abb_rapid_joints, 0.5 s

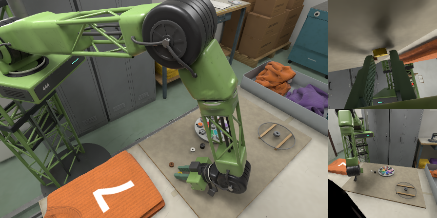R joints 13 73 86 0 73 0, 731 -158 22, -77 19 -61, -23 -97 0, 25. Torso joints 849. Base. Camera 779 -555 741, -18 71 -68, 97 24 -1
MoveAbsJ [13.3,73.3,86.0,0.3,73.1,-0.1], vmax, fine, tool0;
g_MoveTo 24.6;
Set_torso [848.9];
Set_base [0.0,0.0,0.0];

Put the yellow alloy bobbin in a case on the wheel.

MoveAbsJ [13.3,72.4,85.5,0.3,74.2,-0.1], vmax, fine, tool0;
g_MoveTo 32.6;
Set_base [0.1,0.0,0.0];
